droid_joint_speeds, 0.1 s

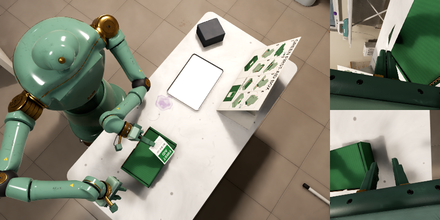R joints 137 50 -123 97 -96 67 -158, 631 -267 890, 33 18 -93, 7 -98 -16, 30. L joints 66 -7 -61 100 32 -141 27, 602 -23 897, 87 22 -45, -43 -11 -89, 0. Torso joints 164. Base. Camera 794 -154 2093, -19 23 -95, 79 62 -1

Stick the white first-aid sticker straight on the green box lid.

[0.01, 0.00, 0.00, 0.00, 0.00, 0.01, 0.00, 0.73, 0.03, -0.54, -0.73, -0.82, -0.62, -0.09, 0.61, 1.00, -0.003, 0.000, 0.000, 0.00]
